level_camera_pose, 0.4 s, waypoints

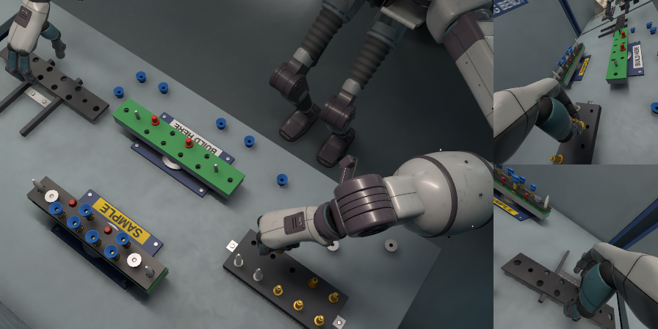R -471 979 761, 0 100 0, -59 0 -81, 71, tips 22 12 154, 30 104 155, 6 104 155. L 83 953 305, 0 100 -2, 100 0 9, 0, tips 21 -43 153, 24 -70 155, 9 -54 86. Base. Camera 1058, 2 89 45, 100 -2 0
R382745440500600500441500419071t500500500i500500500m500500500 L521738326500600498600500509000t500500500i500500500m500500500 B500500500

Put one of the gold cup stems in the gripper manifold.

L503733343500600498600500509000t502486496i502515495m500500494
